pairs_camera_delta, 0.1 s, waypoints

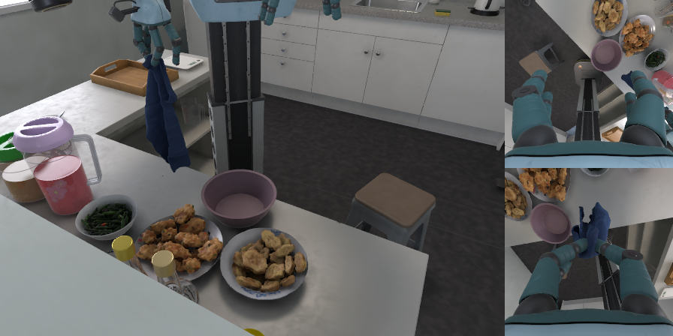R -219 -258 789, 2 78 62, -78 -38 51, 0, tips 19 -6 129, 19 10 130, -19 69 130, -19 -37 131. L 88 -289 625, 1 80 60, -96 17 -21, 112, tips 19 66 131, 19 -66 131, -19 -66 131, -19 66 131. Camera 678, -1 -80 -60

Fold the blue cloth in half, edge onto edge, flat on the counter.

R: position x=+0 y=+0 z=+0 rotation rx=+0.1 ry=+0.1 rz=+0.0 thumb thumb_x=+0 thumb_y=+6 thumb_z=-3 index index_x=+0 index_y=-12 index_z=-5 middle middle_x=+0 middle_y=-1 middle_z=+0 ring ring_x=+0 ring_y=+0 ring_z=+0 | L: position x=+0 y=+0 z=+0 rotation rx=-0.1 ry=+0.0 rz=+0.0
